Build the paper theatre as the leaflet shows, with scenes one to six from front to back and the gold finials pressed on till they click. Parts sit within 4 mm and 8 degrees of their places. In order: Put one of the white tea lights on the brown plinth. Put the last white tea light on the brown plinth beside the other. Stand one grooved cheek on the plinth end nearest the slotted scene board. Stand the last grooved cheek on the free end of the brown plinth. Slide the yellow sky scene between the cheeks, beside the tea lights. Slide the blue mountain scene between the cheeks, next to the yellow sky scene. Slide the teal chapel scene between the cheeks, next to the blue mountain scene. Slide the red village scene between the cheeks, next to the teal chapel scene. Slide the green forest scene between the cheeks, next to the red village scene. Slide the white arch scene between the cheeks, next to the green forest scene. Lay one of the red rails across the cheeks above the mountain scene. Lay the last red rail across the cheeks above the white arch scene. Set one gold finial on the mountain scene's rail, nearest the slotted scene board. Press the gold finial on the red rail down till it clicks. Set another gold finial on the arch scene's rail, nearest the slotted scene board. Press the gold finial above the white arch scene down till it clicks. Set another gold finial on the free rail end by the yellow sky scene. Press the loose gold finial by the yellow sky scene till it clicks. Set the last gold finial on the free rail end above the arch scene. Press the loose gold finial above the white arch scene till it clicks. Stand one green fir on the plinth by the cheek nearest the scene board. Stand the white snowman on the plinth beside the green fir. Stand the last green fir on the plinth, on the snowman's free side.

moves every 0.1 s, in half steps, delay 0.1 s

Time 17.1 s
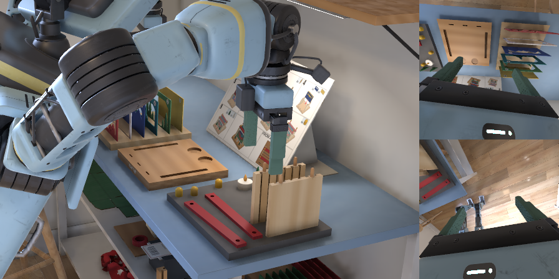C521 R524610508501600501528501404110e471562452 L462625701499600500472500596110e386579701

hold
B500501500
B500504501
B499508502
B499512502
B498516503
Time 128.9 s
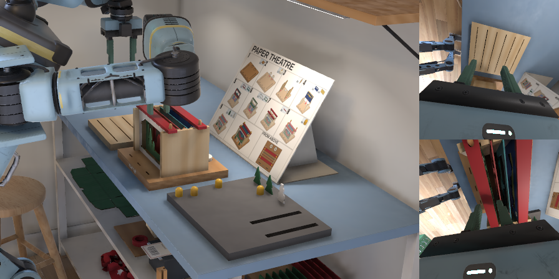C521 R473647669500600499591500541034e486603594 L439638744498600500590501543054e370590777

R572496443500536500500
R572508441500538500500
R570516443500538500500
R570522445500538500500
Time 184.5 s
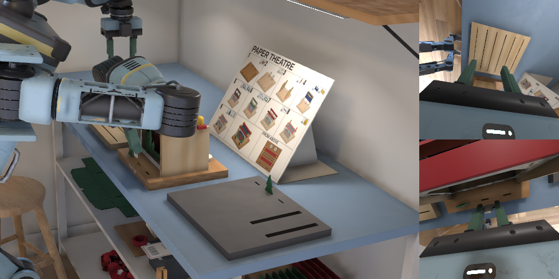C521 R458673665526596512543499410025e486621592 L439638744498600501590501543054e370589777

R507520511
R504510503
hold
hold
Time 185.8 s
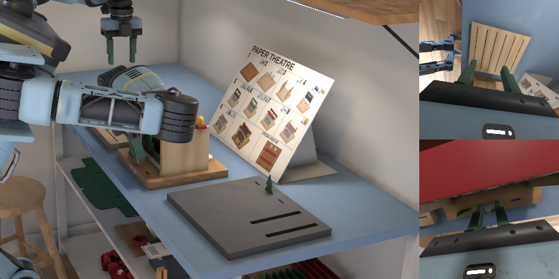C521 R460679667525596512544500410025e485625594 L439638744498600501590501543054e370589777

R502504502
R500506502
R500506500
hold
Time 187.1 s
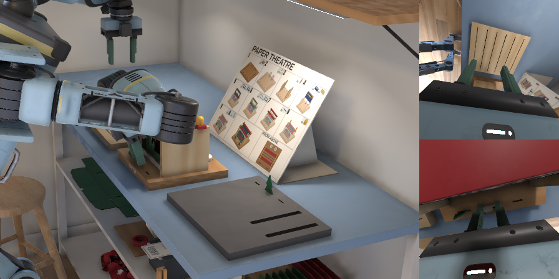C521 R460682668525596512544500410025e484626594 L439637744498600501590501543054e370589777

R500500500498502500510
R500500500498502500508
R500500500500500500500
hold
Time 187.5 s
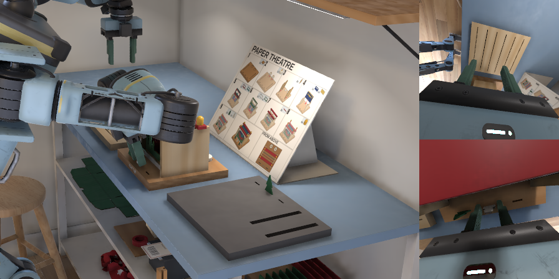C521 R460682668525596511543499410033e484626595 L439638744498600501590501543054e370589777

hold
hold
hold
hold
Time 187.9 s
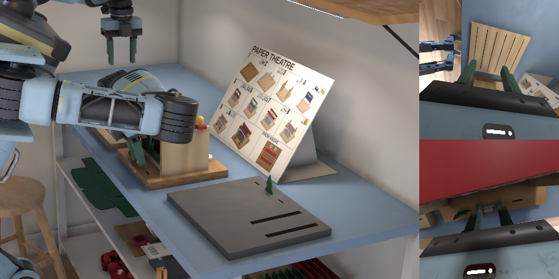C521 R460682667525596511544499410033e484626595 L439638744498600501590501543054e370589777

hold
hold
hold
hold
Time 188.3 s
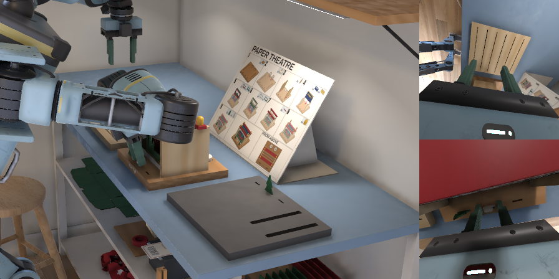C521 R460682667525596511544499410033e484626595 L439638744498600501590501543054e370589777

hold
hold
hold
R491488495
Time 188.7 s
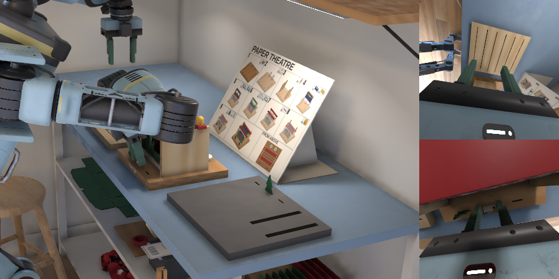C521 R460682667525596511544499410033e484626595 L439638744498600501590501543054e370589777

R482474488
R482458468
R491452443500500500507
R515466422
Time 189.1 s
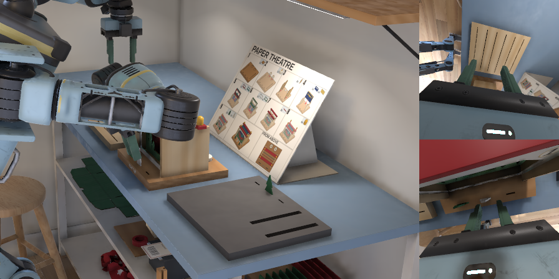C521 R457675662526596512544499410033e485623593 L439638744498600500590501543054e370589777

R540486411e507482392
R556498409e499482375
R562502412500498500500
R569502419
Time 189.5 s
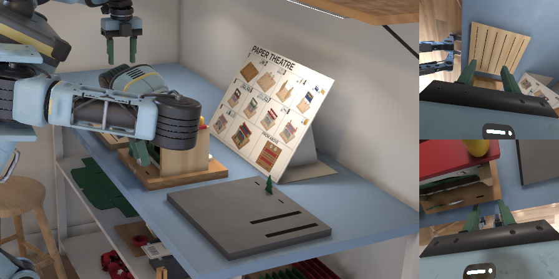C521 R466672643525596512544500410040e486619571 L439638744498600500590501543054e370589777

R578500428
R587500439
R595498452500500498500
R601494468e481486456
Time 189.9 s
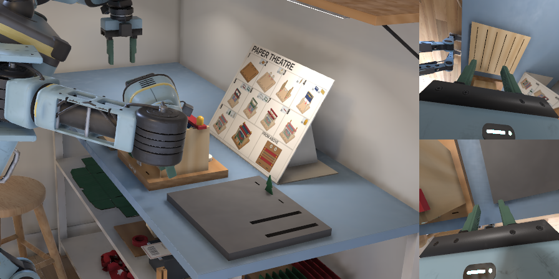C521 R483672628525596513544500410040e480617547 L439638744498600501590501543054e370589777

R605492482e491484479
R606492495e502488502
R606490508e510494517
R605488518502498498500e516494532
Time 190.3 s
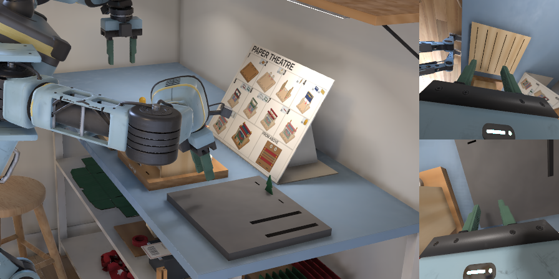C521 R506670625526596513544500410040e478615542 L439638744498600501590501543054e370589777

R603488522
R604488524
R602490524
R589500522
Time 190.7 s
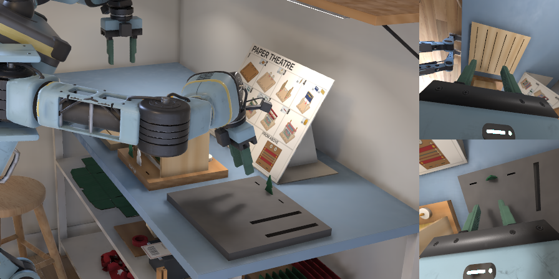C521 R529667630526596514545501411040e482614551 L439637744498600501590501543054e370589777

R573508518
R546512511
R519512506e504500516
R504508502
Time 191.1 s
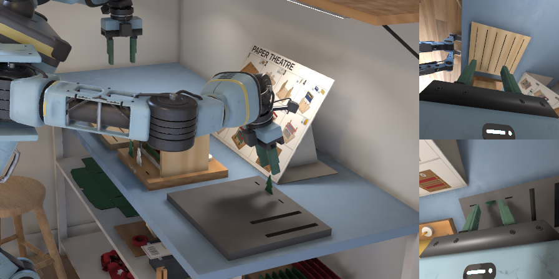C521 R542669633526596514545501411040e485615561 L439638744498600501590501543054e370589777

R502502502
hold
hold
hold
R498514500500500500497
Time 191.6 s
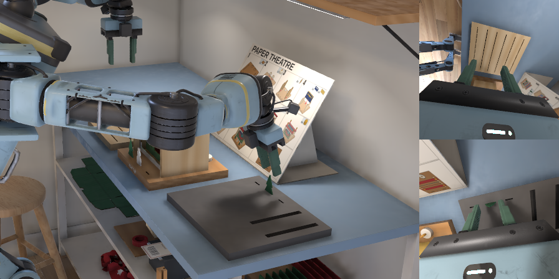C521 R543670633526595514545501411040e485615561 L439638744498600501590501543054e370589777

R498530498
R498546498500498500500
R500554500
R500542500
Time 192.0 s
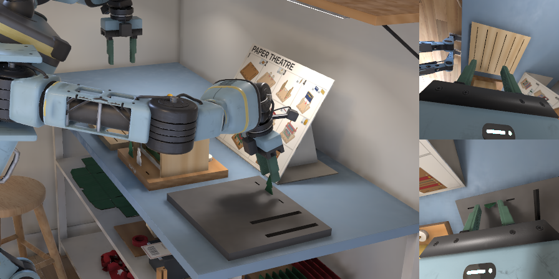C521 R543675633526595514546501411037e485618561 L439638744498600501590501543054e370589777

R500524500
R500508500
R498504500
hold
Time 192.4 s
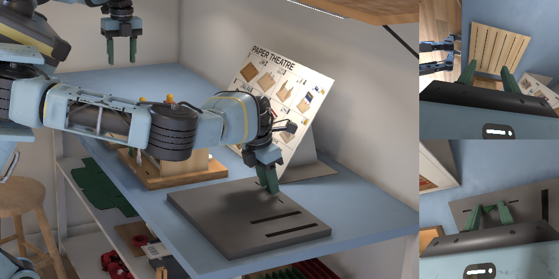C521 R543682633526595514546501411037e485621562 L439638744498600501590501543054e370589777

R500500500500500502463
hold
R500500500500500500500
hold
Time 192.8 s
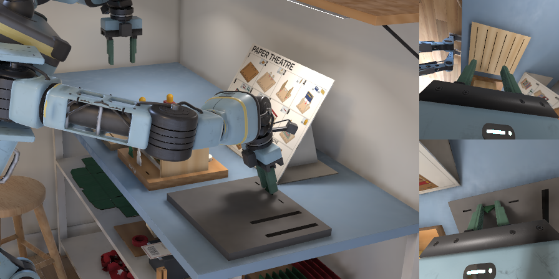C521 R543682633526596515546501411025e485621562 L439638744498600501590501543054e370589777

R500500500
hold
hold
R500488500
R498476500
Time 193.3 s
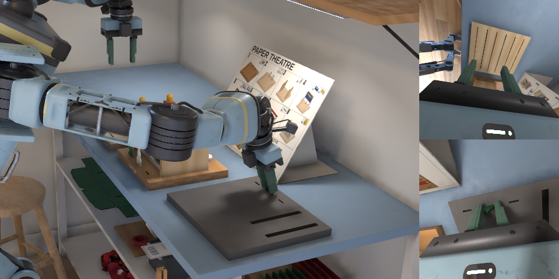C521 R543682633526595514546501411024e485621562 L439638744498600501590501543054e370589777

R486456498e501474488
R465444496e499468478
R437450493e491476459
R412470490e486488451
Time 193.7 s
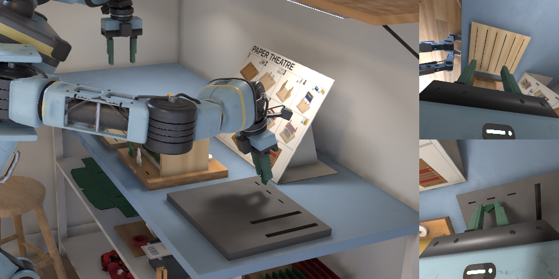C521 R537672632526595514546501411024e484616559 L439638744498600500590501543054e370589777

R400482488500502500500e484490452
R396490488e485494457
R396496490e488494465
R396498490
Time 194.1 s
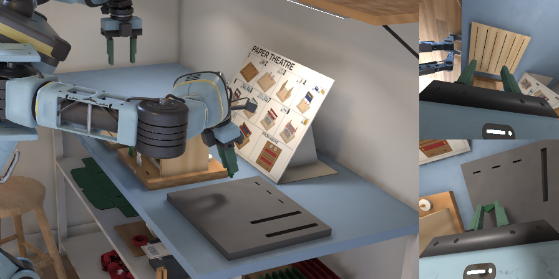C521 R515668630527595514545500411024e481614549 L439638744498600500590501543054e370589777

R395498494
R395498500498502500500
R396500510
R398502522e514502533
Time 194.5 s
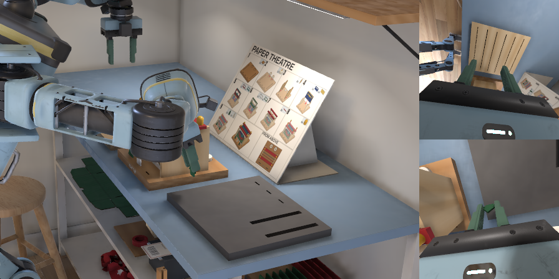C521 R493668629527595513544499410024e479614545 L439637744498600501590501543054e370589777

R404504538500502502500e521506558
R411508551e526510580
R425512567e526514600
R441514578e521516608
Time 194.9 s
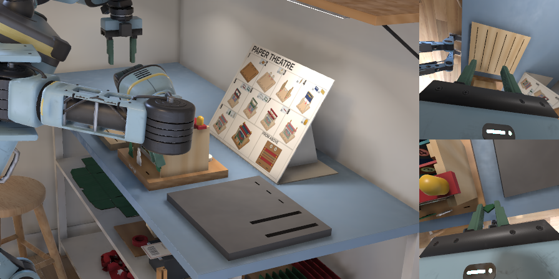C521 R472669638527596512544499410024e484616557 L439638744498600501590501543054e370589777

R462524573e511522593
R483532558e502520570
R496526533
R504516514
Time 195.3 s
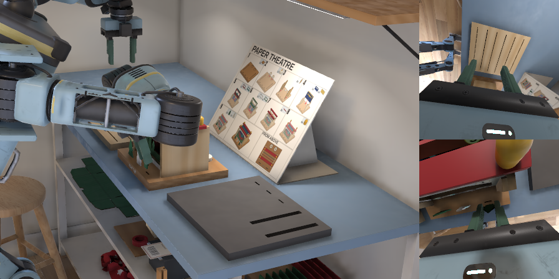C521 R466675653527596512544499410024e487620577 L439638744498600501590501543054e370589777

R504510502
R502504500
R502500500
hold
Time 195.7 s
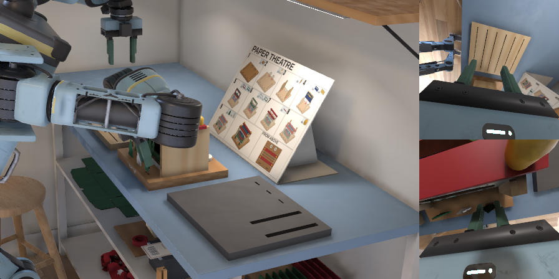C521 R466677653527596512544499410024e486621578 L439638744498600501590501543054e370589777

hold
hold
R498506500500500502500
R498512500498500504500
R500512500
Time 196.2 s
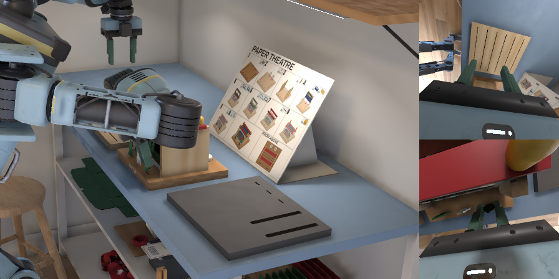C521 R466677653526596512544500410024e486621578 L439638744498600501590501543054e370589777

R500506500
R502504500
R504502502
hold
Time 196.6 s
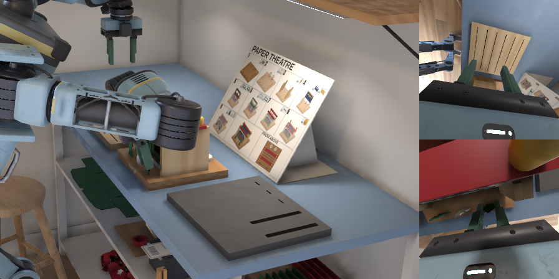C521 R466679653525596512544500410024e486622578 L439638744498600501590501543054e370589777

R504504502
R502506502
R500506500
R500506500
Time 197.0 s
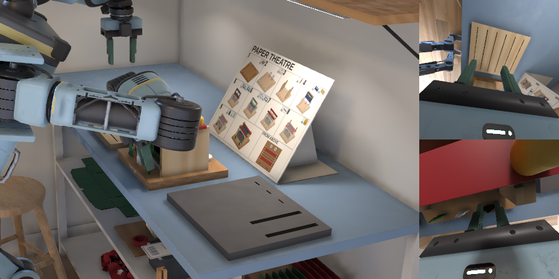C521 R467679654525596512544500410024e486623578 L439638744498600501590501543054e370589777

hold
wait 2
R500502500
R500506500
R498508500
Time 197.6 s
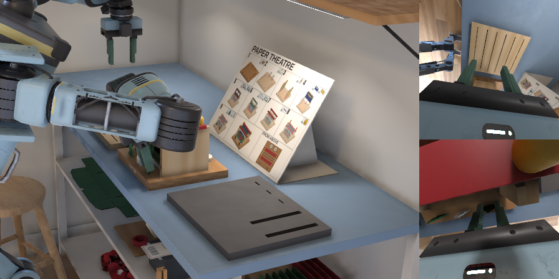C521 R467680654525596512544500410024e486623578 L439638744498600501590501543054e370589777

R498506500
R500504500
hold
hold
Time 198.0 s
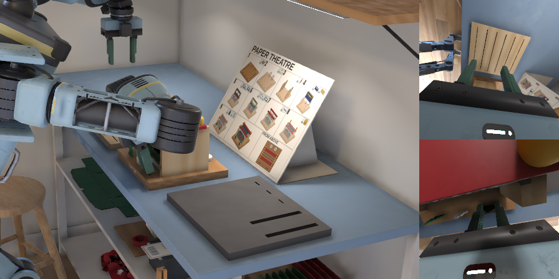C521 R467681654525596512544500410024e486624578 L439638744498600501590501543054e370589777

R500500500500500500510
R500500500500500500509
hold
hold
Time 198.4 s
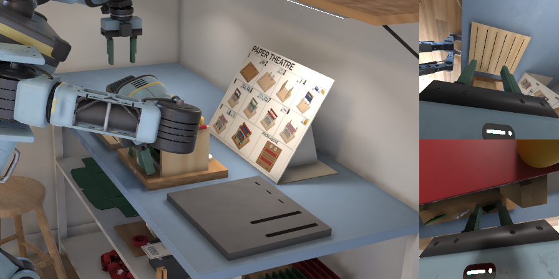C521 R467682654525596512544500410033e486624578 L439638744498600501590501543054e370589777

hold
hold
hold
R493488495
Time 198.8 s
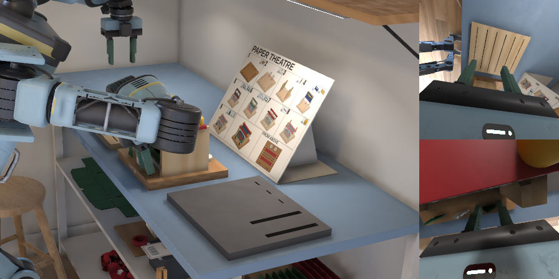C521 R467682654525596512544500410033e486624578 L439638744498600501590501543054e370589777

R485476490
R478456481500500502500
R478440466
R502438449498500504500e500460450
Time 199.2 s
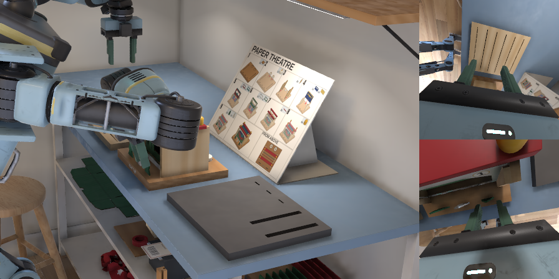C521 R463674650524596512544500410033e486622577 L439638744498600501590501543054e370589777

R531446438497500506500e495458422
R554458433495500507500e487466407
R565468436495500507500e481476408
R571476439497502508500e475482412
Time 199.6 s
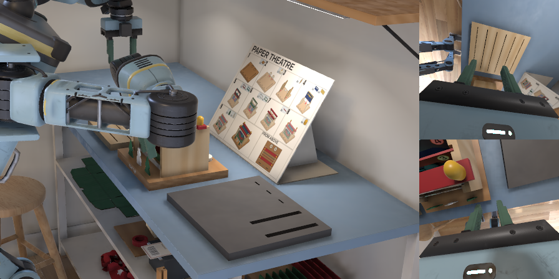C521 R470663637520597510544500410033e485614561 L439637744499600501590501543054e370589777

R573478439497502506500
R573480439497500506500
R574482441497500506522
R565484450497500504500
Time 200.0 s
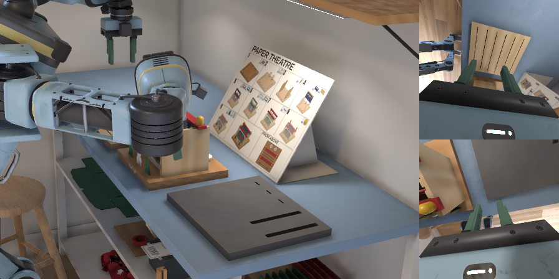C521 R486659624514599508543501410034e479611544 L439637744499600500590501543054e370589777

R550486460496500502500
R531492474
R518496486
hold
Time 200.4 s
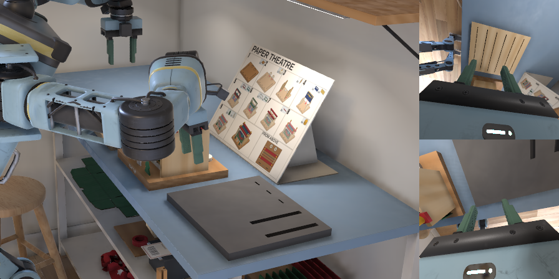C521 R495656616512599507544501410055e476610537 L439638744498600501590501543054e370589777

R502500498
hold
hold
hold
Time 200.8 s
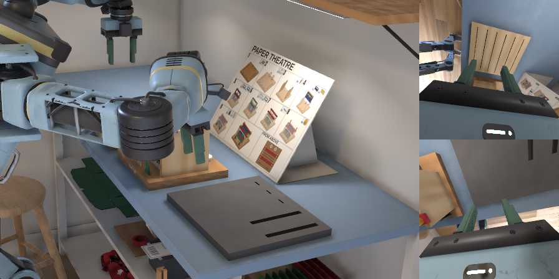C521 R496656616513599507543501410055e475610537 L439638744498600501590501543054e370589777

hold
hold
hold
hold
